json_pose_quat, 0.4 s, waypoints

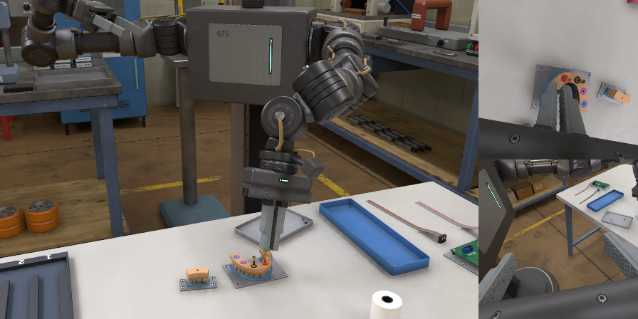R 378 -227 340, -8 90 -42, 99 13 10, 110. L 779 229 54, 41 -1 -91, 53 -81 25, 6. Camera 1464 377 480, -89 -26 -37, -28 96 0
{"right": {"position": [0.378, -0.227, 0.340], "rotation": [0.375, -0.534, -0.652, -0.387], "gripper": 0.110}, "left": {"position": [0.779, 0.229, 0.054], "rotation": [0.069, 0.931, 0.298, 0.197], "gripper": 0.006}}

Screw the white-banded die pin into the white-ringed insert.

{"right": {"position": [0.378, -0.226, 0.340]}, "left": {"position": [0.779, 0.230, 0.053], "rotation": [-0.026, 0.964, -0.164, 0.208]}}
